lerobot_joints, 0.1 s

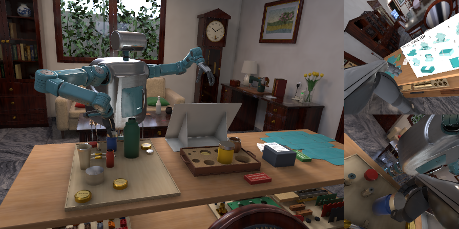R joints 54 92 -63 120 124 -75 -114, 287 -331 929, 15 15 -98, -62 78 3, 47, tips 13 16 124, 24 76 125, 7 78 125. L joints 100 76 -62 113 86 -85 27, 468 361 1151, 0 0 -100, -99 17 0, 96, tips 15 12 123, 23 -106 124, 6 -106 125. Torso joints 296. Base. Camera 1178 -1168 1391, -51 81 -28, 84 54 6
{"right_j1.pos": 54.1, "right_j2.pos": 91.9, "right_j3.pos": -62.6, "right_j4.pos": 120.5, "right_j5.pos": 124.4, "right_j6.pos": -74.8, "right_j7.pos": -113.8, "right_grip.pos": 49, "right_thumb_x.pos": 13.2, "right_thumb_y.pos": 15.5, "right_thumb_z.pos": 124.3, "right_index_x.pos": 23.7, "right_index_y.pos": 76.4, "right_index_z.pos": 125.4, "right_middle_x.pos": 6.6, "right_middle_y.pos": 78.2, "right_middle_z.pos": 125.4, "left_j1.pos": 100.0, "left_j2.pos": 76.4, "left_j3.pos": -61.9, "left_j4.pos": 113.0, "left_j5.pos": 85.6, "left_j6.pos": -84.7, "left_j7.pos": 26.7, "left_grip.pos": 100, "left_thumb_x.pos": 15.2, "left_thumb_y.pos": 12.0, "left_thumb_z.pos": 123.1, "left_index_x.pos": 23.3, "left_index_y.pos": -105.6, "left_index_z.pos": 124.3, "left_middle_x.pos": 6.1, "left_middle_y.pos": -106.2, "left_middle_z.pos": 125.3, "t1.pos": 296.0, "forward.pos": 0.0, "left.pos": 0.0, "turn_left.pos": 0.0}

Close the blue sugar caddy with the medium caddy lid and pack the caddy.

{"right_j1.pos": 53.9, "right_j2.pos": 91.9, "right_j3.pos": -62.9, "right_j4.pos": 120.2, "right_j5.pos": 124.3, "right_j6.pos": -74.7, "right_j7.pos": -114.2, "right_grip.pos": 33, "right_thumb_x.pos": 18.2, "right_thumb_y.pos": 45.4, "right_thumb_z.pos": 117.4, "right_index_x.pos": 21.7, "right_index_y.pos": 61.5, "right_index_z.pos": 122.1, "right_middle_x.pos": 6.6, "right_middle_y.pos": 62.7, "right_middle_z.pos": 121.0, "left_j1.pos": 100.1, "left_j2.pos": 76.2, "left_j3.pos": -61.8, "left_j4.pos": 113.0, "left_j5.pos": 85.6, "left_j6.pos": -84.9, "left_j7.pos": 26.8, "left_grip.pos": 100, "left_thumb_x.pos": 15.2, "left_thumb_y.pos": 12.0, "left_thumb_z.pos": 123.1, "left_index_x.pos": 23.3, "left_index_y.pos": -105.5, "left_index_z.pos": 124.3, "left_middle_x.pos": 6.0, "left_middle_y.pos": -106.2, "left_middle_z.pos": 125.3, "t1.pos": 295.6, "forward.pos": 0.0, "left.pos": 0.0, "turn_left.pos": 0.0}
